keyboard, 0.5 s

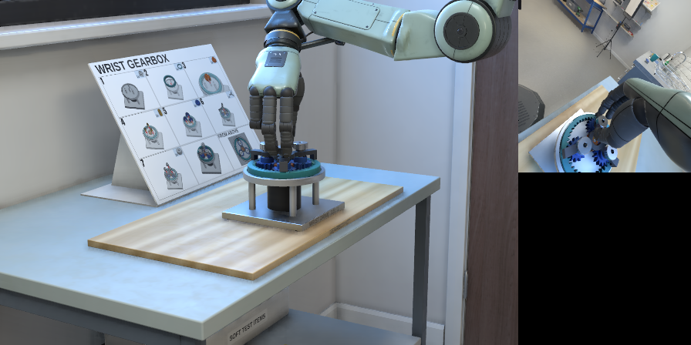R 38 304 1438, 0 100 -2, -27 -2 -96, 29, tips 19 32 149, 31 80 150, 8 81 150, -13 49 79. Camera 451, 0 24 97, 100 2 0

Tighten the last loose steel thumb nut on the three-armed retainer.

> e5 x25 thumb 0 7 0 index 0 -5 1 middle 0 -7 0
